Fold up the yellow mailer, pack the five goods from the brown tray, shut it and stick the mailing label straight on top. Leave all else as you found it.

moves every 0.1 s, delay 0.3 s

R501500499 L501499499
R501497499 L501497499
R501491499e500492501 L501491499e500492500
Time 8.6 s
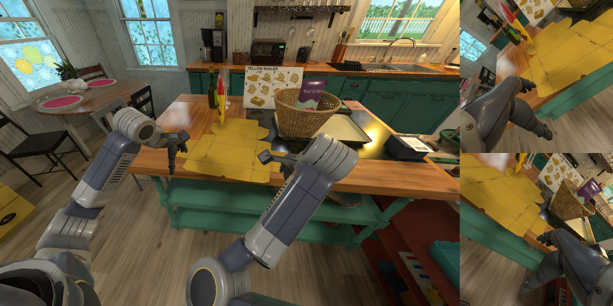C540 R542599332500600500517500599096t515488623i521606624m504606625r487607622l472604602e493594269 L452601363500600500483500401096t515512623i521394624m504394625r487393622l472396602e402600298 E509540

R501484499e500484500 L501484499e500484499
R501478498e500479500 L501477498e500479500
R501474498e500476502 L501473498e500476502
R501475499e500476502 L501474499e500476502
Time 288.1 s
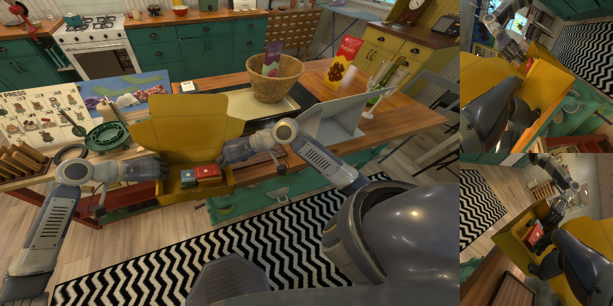C552 R498623337472590533408484465023t515528624i524565625m507566625r490540566l479540559e595606290 L436629327509590543402516487004t509466622i520447623m504447626r488445622l471441610e391615235 E483551

R501510494
R502511494
R502510495
R501506496
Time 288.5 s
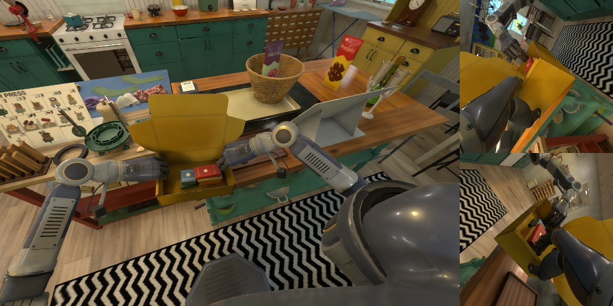C552 R498627336472590533408484465023t515528624i524565625m507566625r490540566l479540559e594608287 L436629327509590543402516487004t509466622i520447623m504447626r488445622l471441610e391615235 E483551

R500503498 Lt506474489i500506497r500504498l500505499
hold
hold
Rt500504500i500496500m500497500 Lt506474489
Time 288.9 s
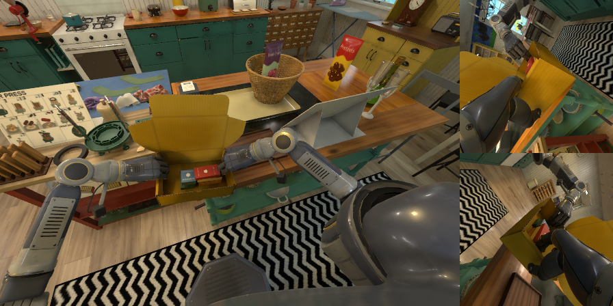C552 R498630334472590533408484465023t515528624i524565625m507566625r490540566l479540559e594610285 L436630327509590543402516487004t509466622i520447623m504447626r488445622l471441610e391615235 E483551

Ri500495500m500496500 Ll500506499
Rt500504500i500495500
Rt499504500i500495500m500496500
Rt499504500i500495500m500496500 Lt506473489r500503499l500504499
Rt500504500i500495500m500496500
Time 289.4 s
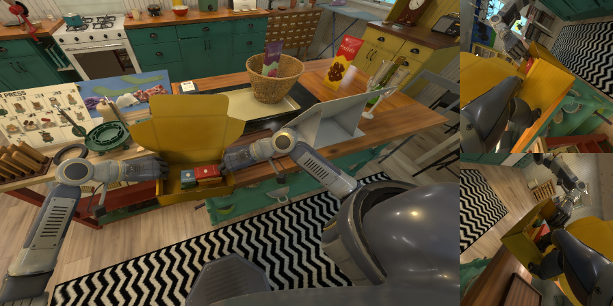C552 R498630334472590533408484465016t516531624i524562625m506562625r490540566l479540559e594610285 L436630327509590543402516487004t510466622i521446623m504447626r487445622l471442610e391615236 E483551

Rt500504500i500500499m500496500
Rt501500500i500501499m500496500
Rt500499500m500496500
Rt501511496i499492498m499496498r500500499l500500499
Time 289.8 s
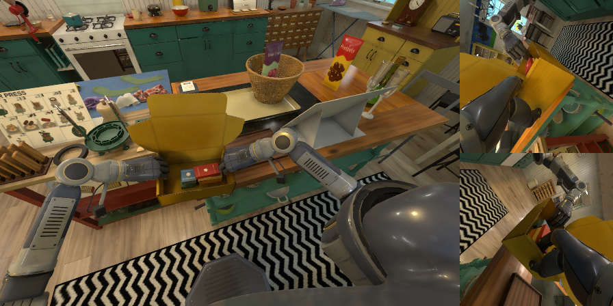C552 R498630334472590533408484465009t515534624i524558626m506558625r490540566l479540559e594610285 L436630327509590543402516487004t510466622i521446623m504447626r487445622l471442610e391615235 E483551

Rt502523491i497486496m499491494r500500497l500500497
Rt504532485i496482493m499486491
Rt504530486i497484494r500500497
Rm498487493r500500497l501501498
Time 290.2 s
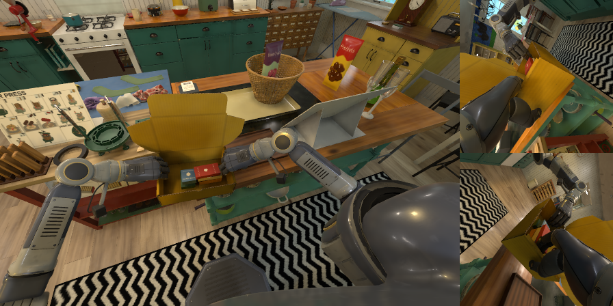C552 R498630334472590533408484465006t515536624i524557625m506556625r490540566l479540559e594610285 L437630327509590543402516487004t510465622i521446623m504446626r487445622l471442610e391615236 E483551

R501500499l501501498
R501495501i496484493r500500497l501501498
R500491502r500500497l500500498
R500489503e502489512
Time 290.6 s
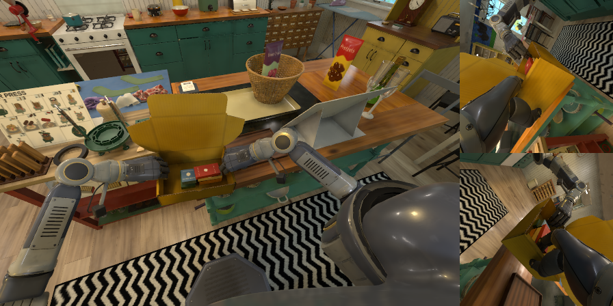C552 R498630334472590533408484465004t516537624i525557625m506555624r490540562l479540556e594610285 L436630327509590543402516487004t510465622i521446623m504446626r487445622l471442610e391615235 E483551

R500488503r500501497l500500498 Lt506475488r501504498
R500488503
R500488503 Lt506473488i499511497m501509497l500505499
R500488503t504529486r499501499l500501499 Lt505472487i499513496m501510496
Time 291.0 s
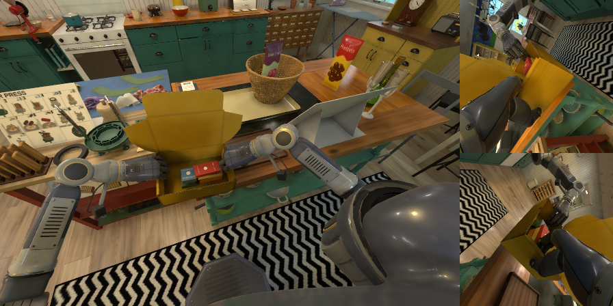C552 R498627336472590533408484465004t515537624i524556625m504555624r490540559l479541553e595608287 L436629327509590543402516487004t511464622i521445623m504446626r487445622l471443610e391615235 E483551

R500489502
R500493501 Li499514495m500510496l499503499
Ri496484493m501485492r500501499
R501499499
